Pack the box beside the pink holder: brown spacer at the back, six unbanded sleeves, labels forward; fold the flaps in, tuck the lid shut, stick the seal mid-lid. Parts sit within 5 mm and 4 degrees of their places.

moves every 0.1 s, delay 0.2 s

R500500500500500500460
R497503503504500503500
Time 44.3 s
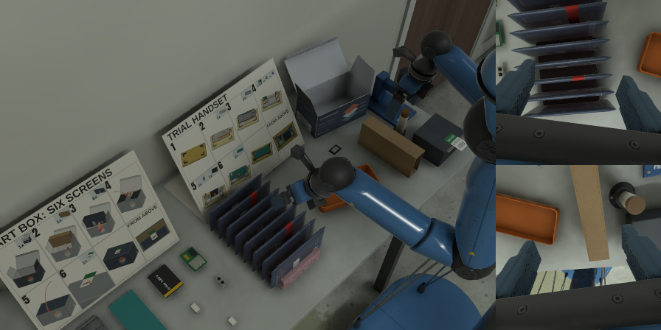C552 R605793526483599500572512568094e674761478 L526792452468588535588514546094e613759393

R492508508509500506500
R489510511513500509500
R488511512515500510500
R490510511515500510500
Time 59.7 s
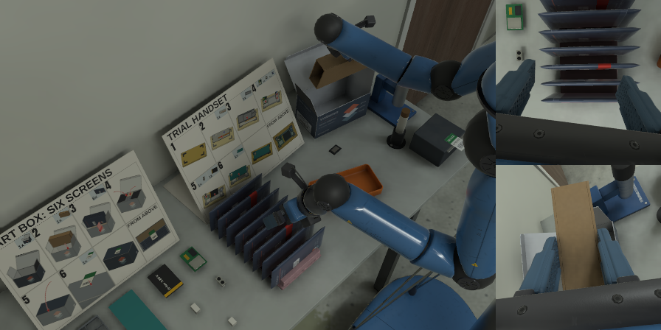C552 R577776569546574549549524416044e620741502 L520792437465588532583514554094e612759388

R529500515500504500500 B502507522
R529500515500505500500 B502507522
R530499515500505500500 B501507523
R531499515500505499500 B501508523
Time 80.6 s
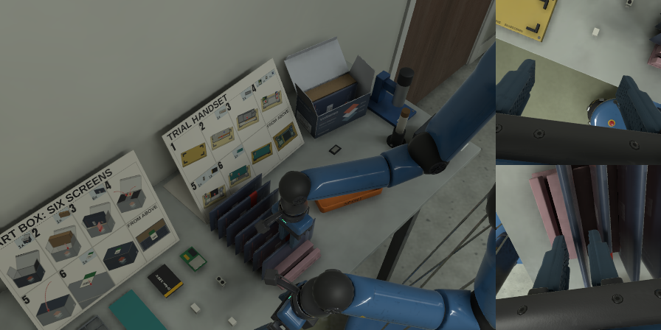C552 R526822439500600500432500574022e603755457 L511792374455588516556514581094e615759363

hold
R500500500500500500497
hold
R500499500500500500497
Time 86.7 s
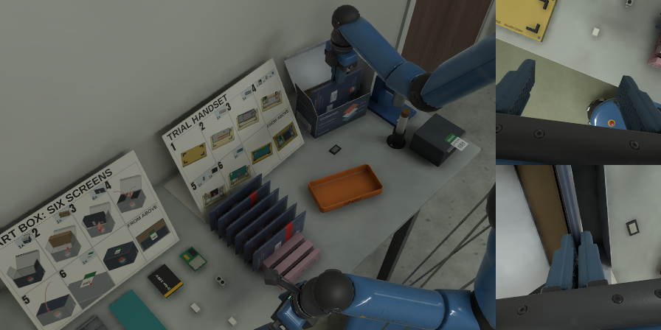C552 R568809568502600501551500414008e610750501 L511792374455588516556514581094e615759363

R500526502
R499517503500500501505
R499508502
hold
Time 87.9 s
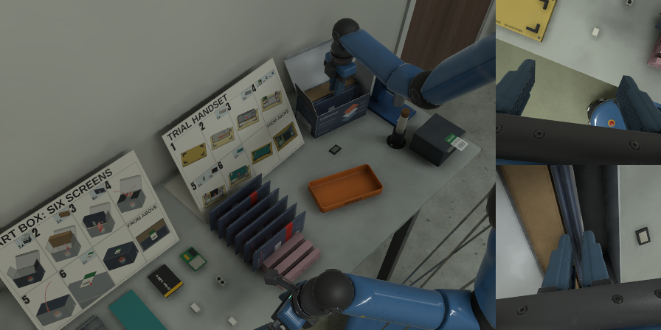C552 R568818569500600500551500414013e610749503 L511792374455588516556514581094e615759363

R486466470497520503500
R483462463496524503500
R482465460494526504514
R480472457493528504500
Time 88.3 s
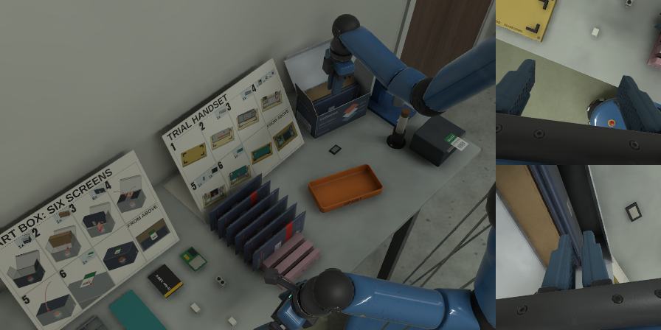C552 R563807559496600497530498404013e612752496 L511792374455588516556514581094e615759363

R478479455491530503500
R477488452490532502500
R476496450489534502500
R475502449488534502500
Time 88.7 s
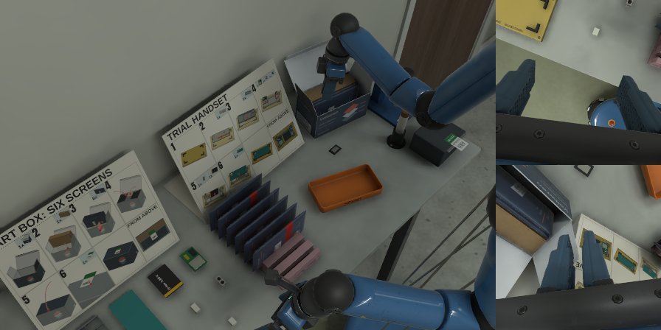C552 R553797540488599489486487402027e613755488 L511792374455588516556514581094e615759363

R475505449488533501500
R476506448487533500500
R476506449486533500500
R476507449485532499500
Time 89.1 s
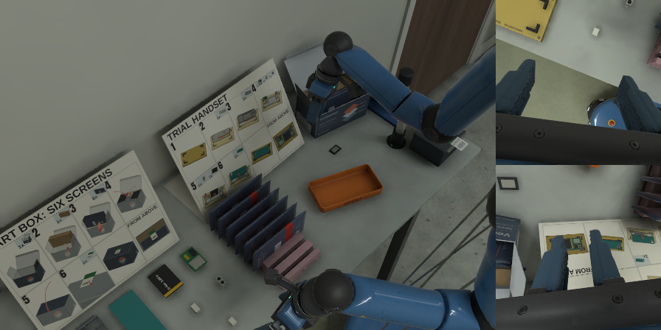C552 R543799518479596480441472425027e616758480 L511792374455588516556514581094e615759363

R476507449485532498500
R476506450484532498500
R475505449483531498500
R476506449483531496500
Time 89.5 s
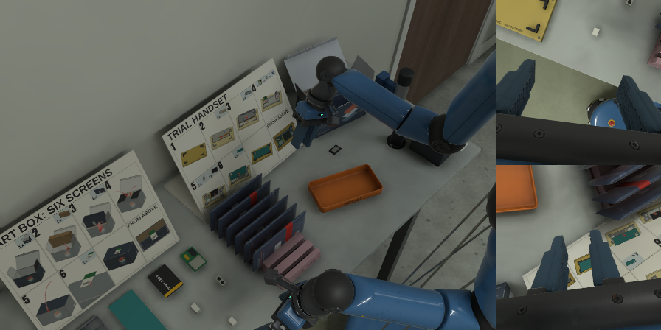C552 R532802496470591472413462468027e619759474 L511792374455588516556514581094e615759363

R476506449482530495500
R476506449481530495500
R476506450481529495500
R476506449480528494500
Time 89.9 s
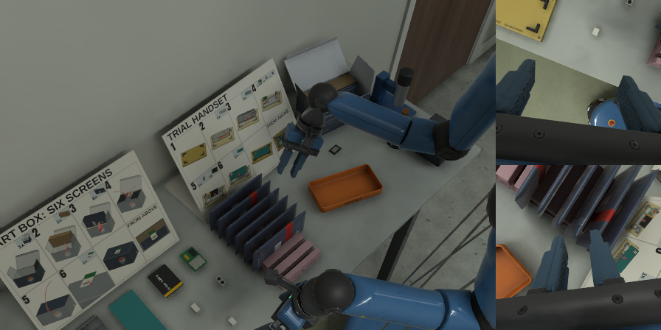C552 R521804474462585464408467520027e619759470 L511792374455588516556514581094e615759363

R476505449479528493500
R476505449478528493500
R477505453480525493500
R486503471487515495500
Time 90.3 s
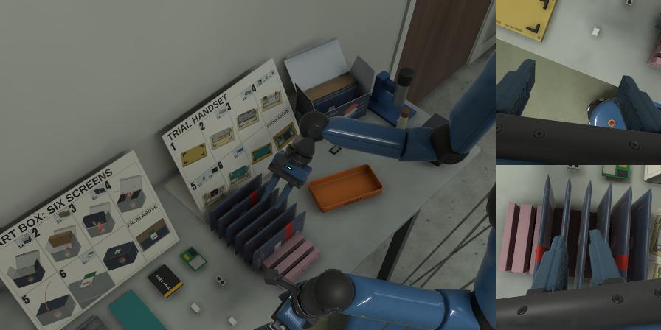C552 R512807455455579458420486559027e618759468 L511792374455588516556514581094e615759363

hold
hold
hold
R500499500
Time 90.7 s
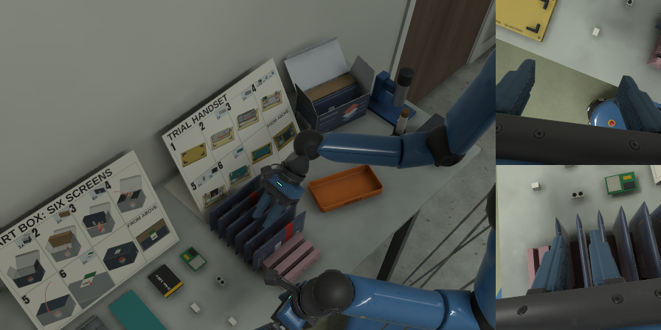C552 R507808444452575455432500573027e615759466 L511792374455588516556514581094e615759363

hold
hold
hold
R500515499500501500497
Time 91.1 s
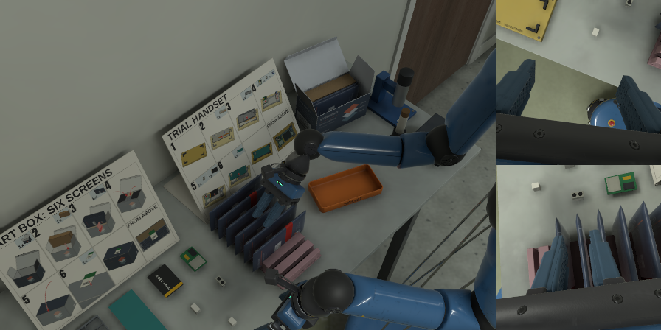C552 R507808445451575455432500573027e615759466 L511792374455588516556514581094e615759363

R500530499
R500530499
R500520500500500501497
R500510500
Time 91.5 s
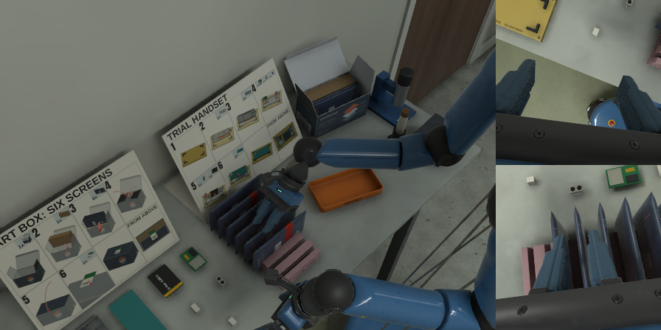C552 R507817444451575455433500574024e614759466 L511792374455588516556514581094e615759363

R500503500500500500496
R501500500
R501500500500500500497
hold
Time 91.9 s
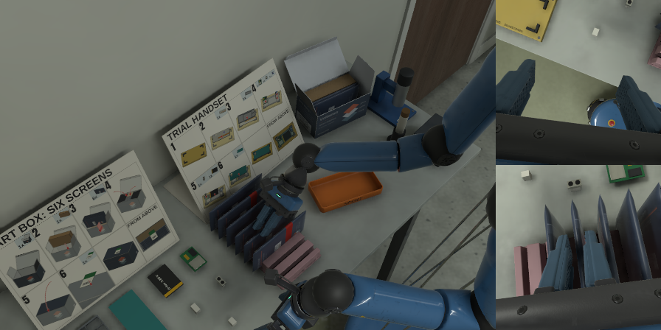C552 R507820444451574455432500574017e614758466 L511792374455588516556514581094e615759363

R500500500500500500497
hold
R500500500500500500497
hold
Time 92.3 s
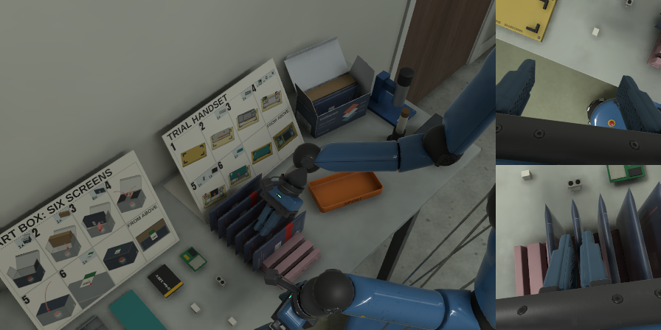C552 R507820444450574455432500574011e614758466 L511792374455588516556514581094e615759363

R500499500500500500497
hold
R500496500
R500477500
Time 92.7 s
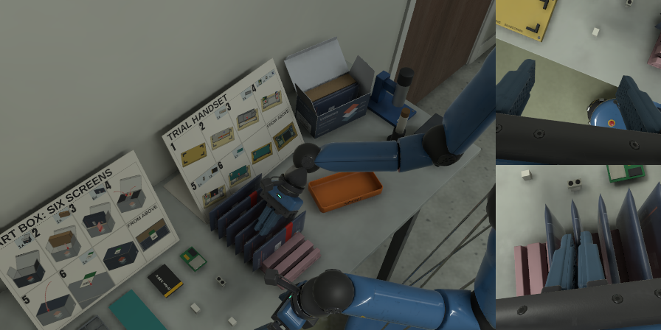C552 R507820444451574455432500574008e614758466 L511792374455588516556514581094e615759363

R500456500
R500445500
R501445502
R506453512
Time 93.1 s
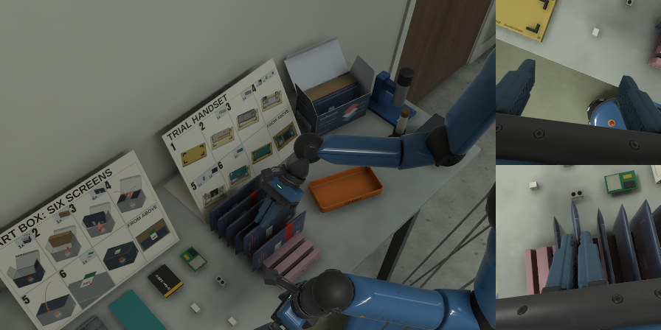C552 R507804444450574455432500574008e616759466 L511792374455588516556514581094e615759363

R512462524500501500500
R518475537501502500500
R523486545501502500500
R525490549501502501500
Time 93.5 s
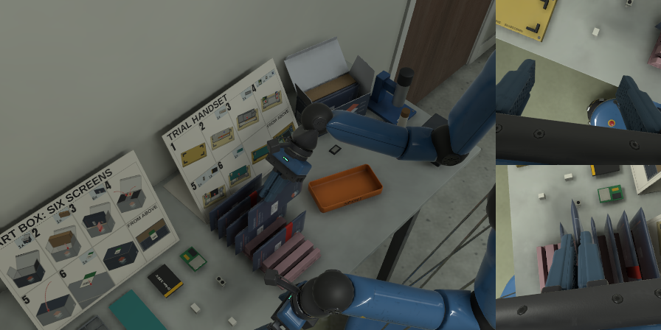C552 R512787454450575456434499575008e619759467 L511792374455588516556514581094e615759363

R525491549501503501500
R524491549501503500500
R524491549501502500500
R524491549501502501500
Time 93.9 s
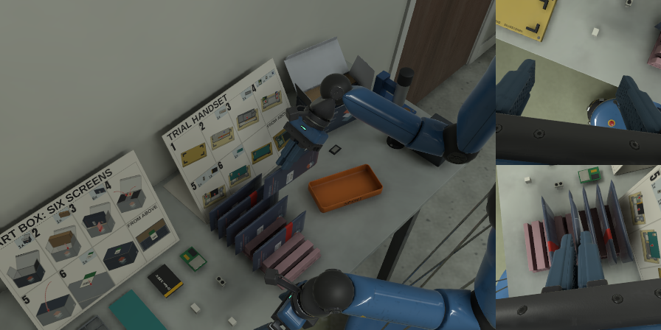C552 R523783475447574459437498577008e625760469 L511792374455588516556514581094e615759363

R524491549501503501500
R525491549501503500500
R525491550501502500500
R525491550501502500500
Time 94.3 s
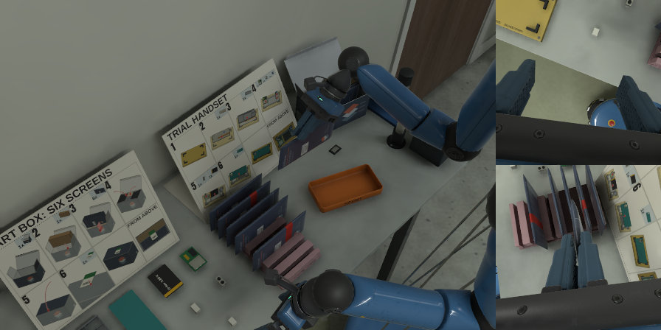C552 R534779496445574462440496580008e626760472 L511792374455588516556514581094e615759363

R524491549501503500500
R524491549501503501500
R525491549501503501500
R525490550502502500500
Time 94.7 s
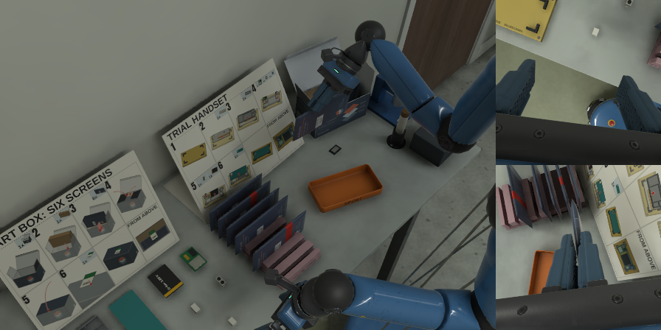C552 R545775517443574465443495582008e624759478 L511792374455588516556514581094e615759363

R525491550502502500500
R525493550501503501500
R524496549501503501500
R524502548501503500500
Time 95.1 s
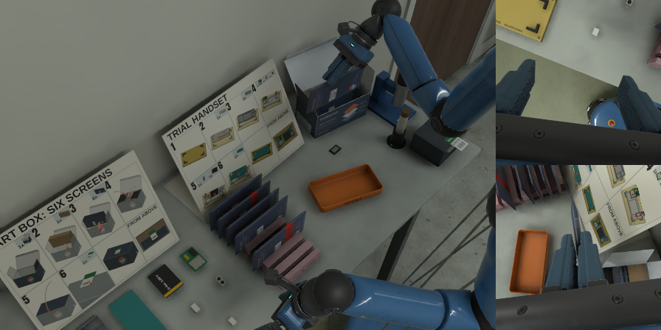C552 R556772539440574469446492584008e623757490 L511792374455588516556514581094e615759363

R522508543501502500500
R514506526
R505502509
hold
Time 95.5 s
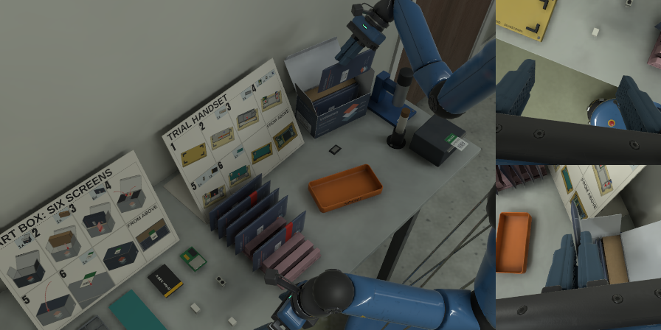C552 R565774556439574471449491585008e623753500 L511792374455588516556514581094e615759363

hold
hold
hold
R495519506499501497500
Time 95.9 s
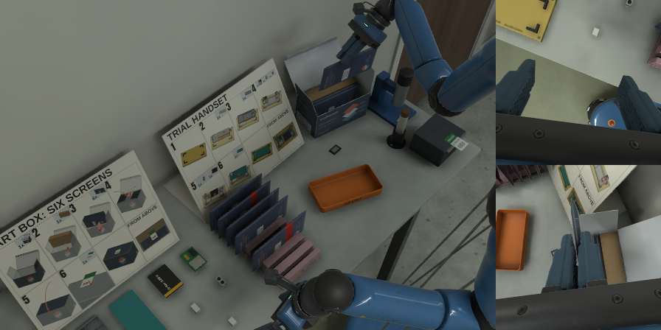C552 R564774556439574471449491585008e623753500 L511792374455588516556514581094e615759363

R491538512497501495500
R490543513496500495500
R492538511497501495500
R495529507
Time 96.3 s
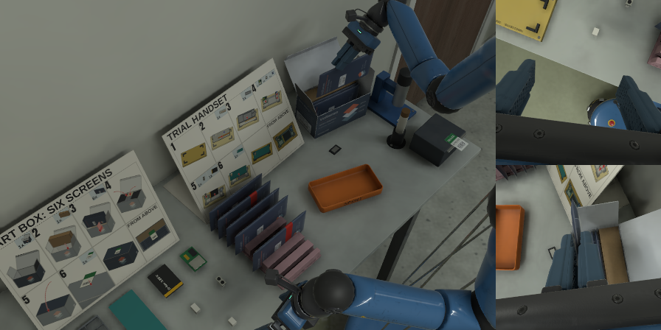C552 R562786560443576468449497586008e621751503 L511792374455588516556514581094e615759363

R499519502
R500510499
R499507498
R498509499
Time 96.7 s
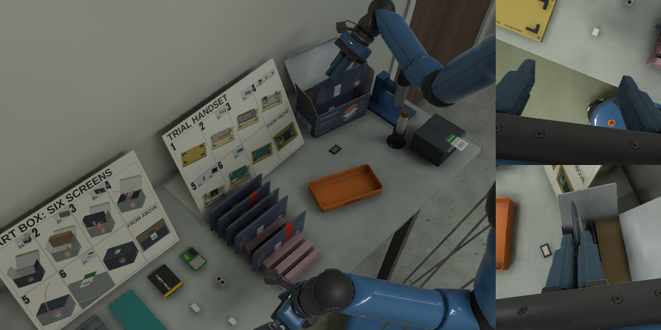C552 R560796561445577468450500586008e620750505 L511792374455588516556514581094e615759363

R499514500500500500500
R501523501499500501500
R502531502499500502500
R503533501499500502500
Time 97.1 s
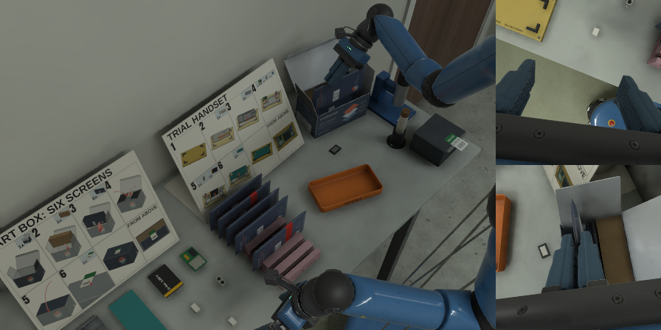C552 R560803561444576467450500586008e620750506 L511792374455588516556514581094e615759363

R503532501499500502500
R501526502
R500517503500500500506
R500509502
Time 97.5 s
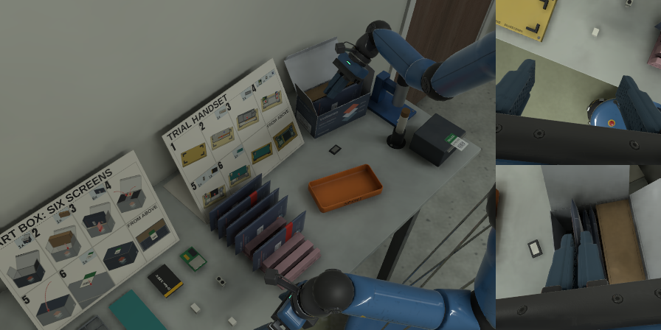C552 R560817562442574466449500586008e619747510 L511792374455588516556514581094e615759363

hold
hold
R500498499
R500493499
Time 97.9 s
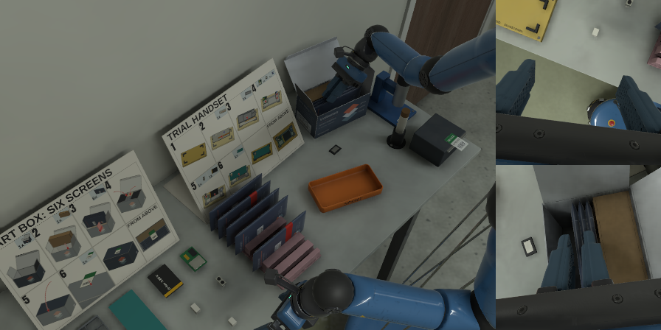C552 R560819562442574466449500586014e618746512 L511792374455588516556514581094e615759363

R500488500
R500491500
hold
hold
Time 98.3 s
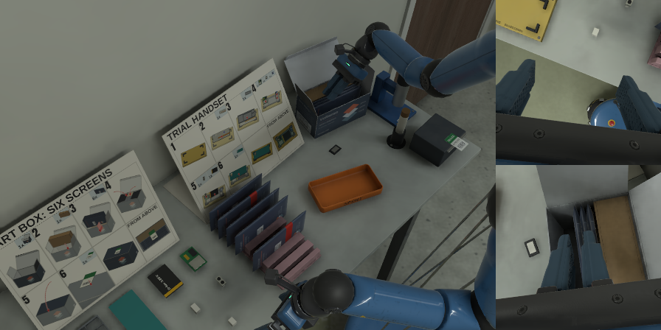C552 R560816562442574466450500586014e619747510 L511792374455588516556514581094e615759363

R494481490
R489463479500499500500
R486460470500498500500
R483463466500498500514
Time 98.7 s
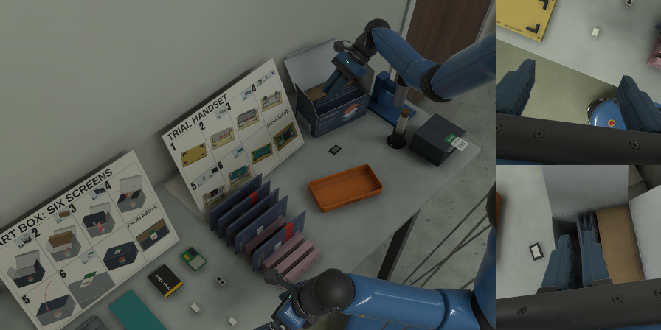C552 R558808558443575466449500586014e619751504 L511792375455588516556514581094e615759363

R480472461500498500500
R478483458500497501500
R476494455499497501500
R476500454499497500500
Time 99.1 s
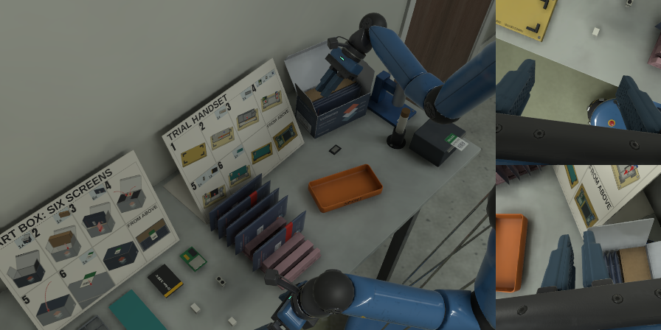C552 R550796542444575465446499584028e620755492 L511792374455588516556514581094e615759363

R477504454
R476506454500497501500
R476506454500497501500
R477506455499498500500
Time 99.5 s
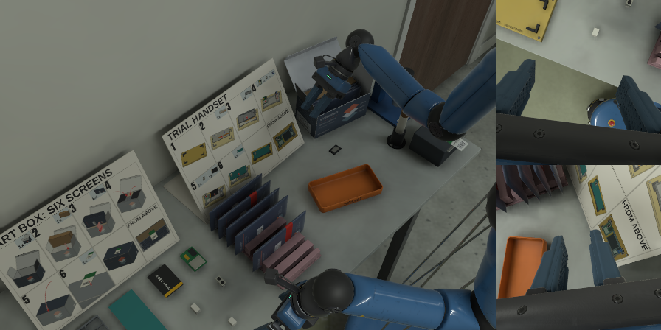C552 R539797522446575462443500582028e621758482 L511792374455588516556514581094e615759363

R477507454499498500500
R476506455500497501500
R477506455500497501500
R477506455500498501500
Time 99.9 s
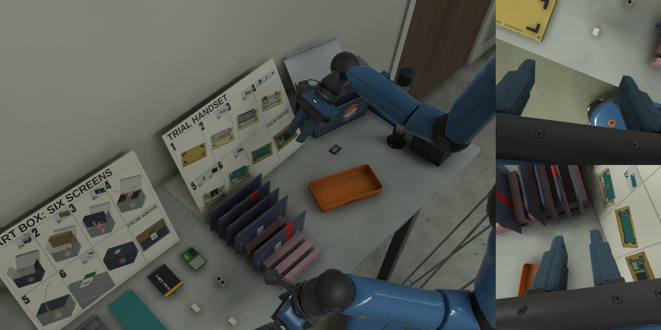C552 R528800502447575460440500580028e622759475 L511792374455588516556514581094e615759363

R477507455500498500500
R476507454500497500500
R476506455499497501500
R476506455499498501500
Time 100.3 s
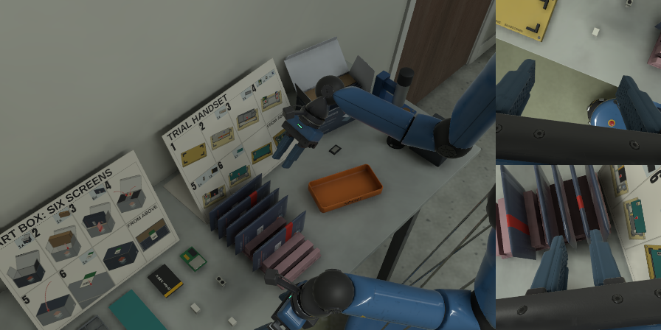C552 R518803482449575458437500577028e620759472 L511792374455588516556514581094e615759363

R476506455500498500500
R476506455500497500500
R476506455
R478506458500498501500
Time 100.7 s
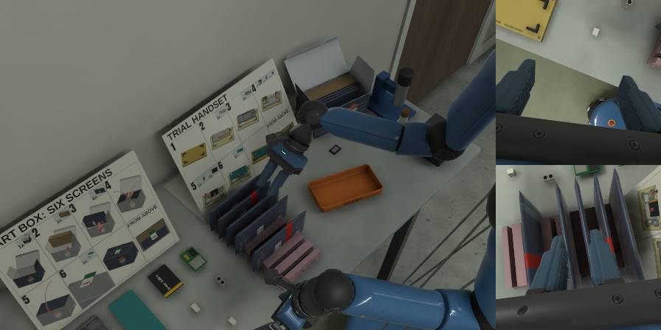C552 R509806464450575456434500575028e616759470 L511792374455588516556514581094e615759363

R486503474
R496501492
R500499500
hold
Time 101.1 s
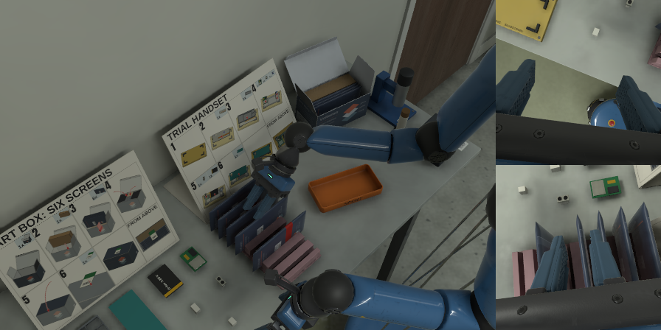C552 R501808450451575455432500574028e609757468 L511792374455588516556514581094e615759363

R500502501500500500497
R500517501
R500530501
R500528501
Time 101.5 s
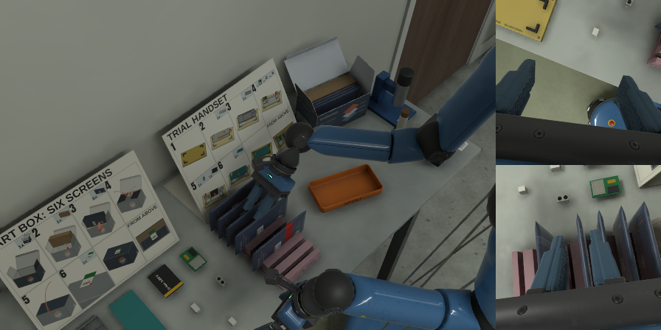C552 R501811451451574455432500574028e609757468 L511792374455588516556514581094e615759363

R501520501500499500500
R501510501
hold
R500499500500500500497
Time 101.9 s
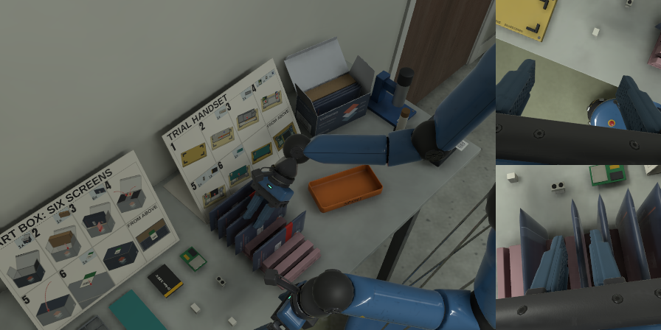C552 R501820451451574454432500573026e607757468 L511792374455588516556514581094e615759363

hold
R500500499500500500497
hold
R500500500500500500497
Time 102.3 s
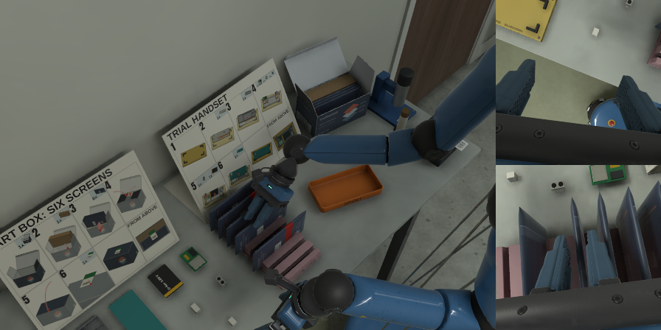C552 R501820451451574454432500573019e607757468 L511792374455588516556514581094e615759363

hold
R500499500500500500497
hold
R500500500500500500497
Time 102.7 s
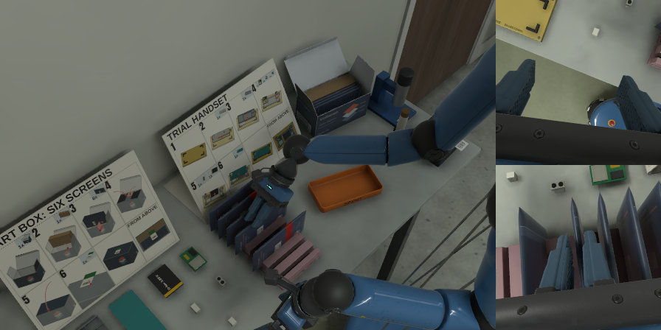C552 R501820451451574454432500573013e607757468 L511792374455588516556514581094e615759363

hold
R500500500500500500497
hold
hold
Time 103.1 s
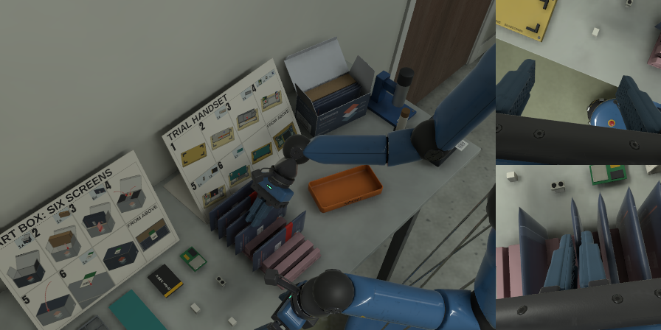C552 R501820451451574454432500573008e607757468 L511792374455588516556514581094e615759363

R501496500
R500477500
R500456500
R500446500
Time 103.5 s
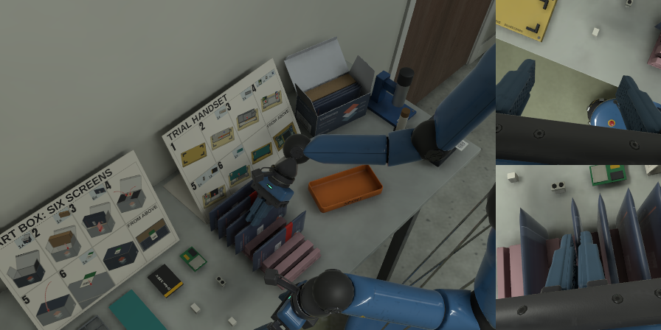C552 R501816451451574454432500573008e608757468 L511792374455588516556514581094e615759363

R502447502
R506453511500501500500
R512461521500502500500
R520474533500502500500
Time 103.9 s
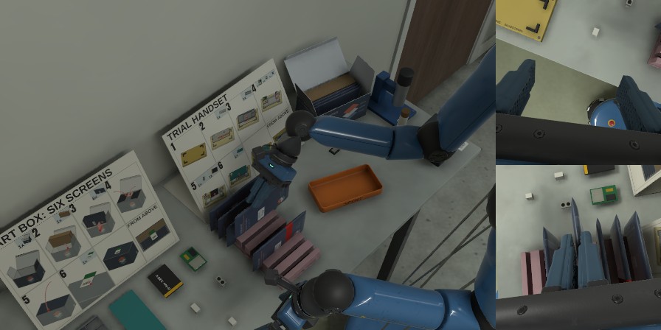C552 R503794453451574455432499574008e610758468 L511792374455588516556514581094e615759363

R525486543501502500500
R527491546501502500500
R527491546501502501500
R527491547501503501500
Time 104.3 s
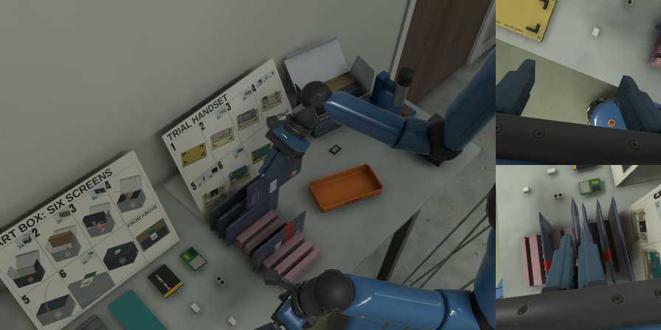C552 R511786467449575457435498576008e615759470 L511792374455588516556514581094e615759363

R527491547501503500500
R527491546501503500500
R527491546
R527491546501502500500
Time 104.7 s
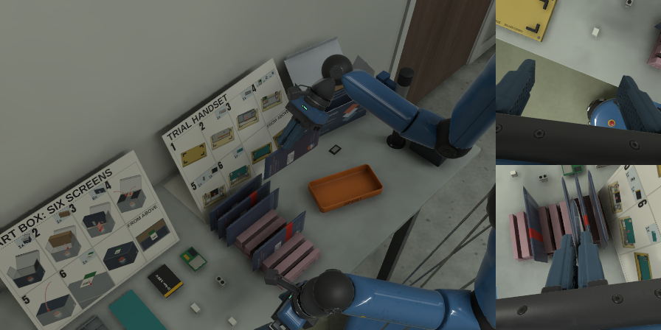C552 R524781490446575461438496579008e622760473 L511792374455588516556514581094e615759363

R527491547501503501500
R527491547501503501500
R527491547501503500500
R526491547501502500500
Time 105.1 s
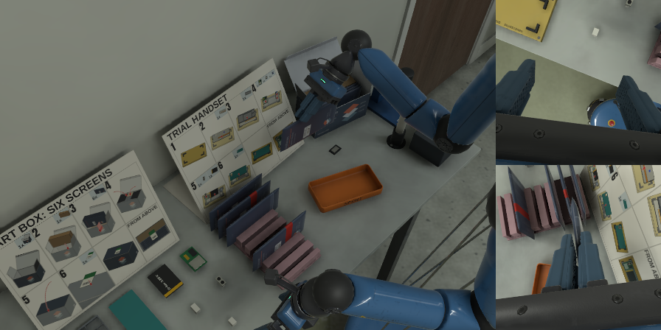C552 R537777510444574464441495581008e622759477 L511792374455588516556514581094e615759363

R527491547501502500500
R527491547501503501500
R527491547501503501500
R527493547501503500500
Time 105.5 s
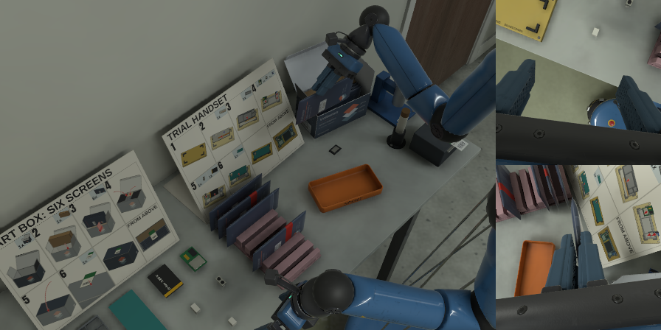C552 R547773527442574466444494583008e622758483 L511792374455588516556514581094e615759363

R527496546501503500500
R527503545501502500500
R524508541501502500500
R515507525
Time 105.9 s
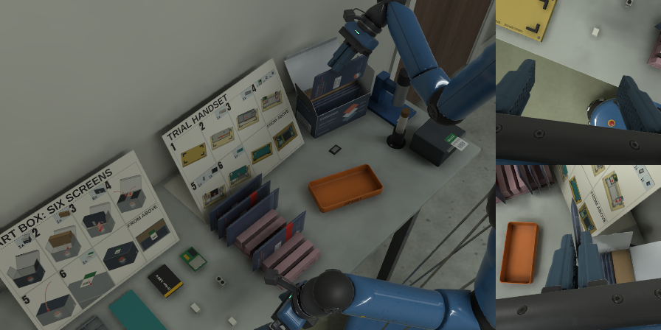C552 R560772550440574470448492585008e622754497 L511792374455588516556514581094e615759363

R505502509501501500500
R500500500
hold
hold
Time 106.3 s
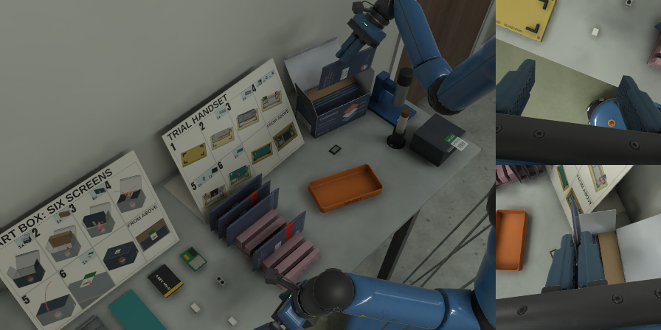C552 R564774557439574471449491586008e623753501 L511792374455588516556514581094e615759363

hold
R498519504498500497500
R495538506497500495500
R495543506497500495500
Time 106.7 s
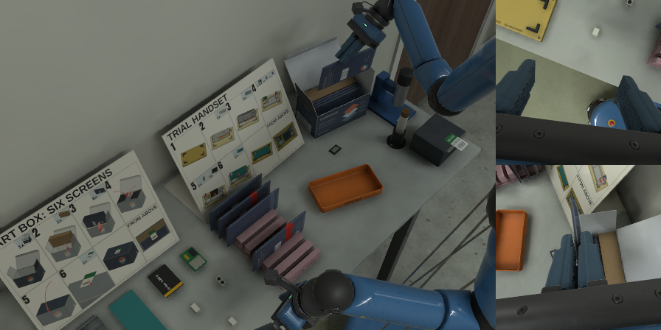C552 R564777557440575471449493586008e623753501 L511792374455588516556514581094e615759363

R496538506497501495500
R498528503
R500518500500500499500
R500510499
